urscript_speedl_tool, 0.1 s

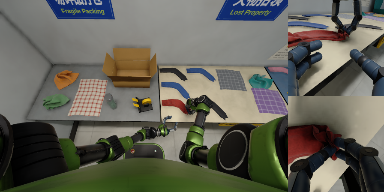R 375 905 332, 11 98 -14, 60 -18 -78, 0, tips 0 -8 146, 12 5 148, -12 5 147. L 231 901 253, 74 9 67, 67 0 -74, 46, tips 0 32 145, 12 -31 147, -12 -31 146. Base. Head 0 62. Camera 1747, 0 88 47, 100 0 0

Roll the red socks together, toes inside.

speedl(in_tool([-0.007, -0.026, -0.036, -0.50, 0.01, -0.01]), a=5) # right
rq_move(255) # right
set_thumb([0.000, 0.000, 0.000]) # right
set_index([0.000, 0.000, 0.000]) # right
set_middle([0.000, 0.000, 0.000]) # right
speedl(in_tool([0.000, 0.000, 0.000, 0.00, 0.00, 0.00]), a=5) # left
rq_move(161) # left
set_thumb([0.000, 0.000, 0.000]) # left
set_index([0.000, 0.000, 0.000]) # left
set_middle([0.000, 0.000, 0.000]) # left
set_base([0.000, 0.000, 0.00])
set_head([0.00, 0.00])
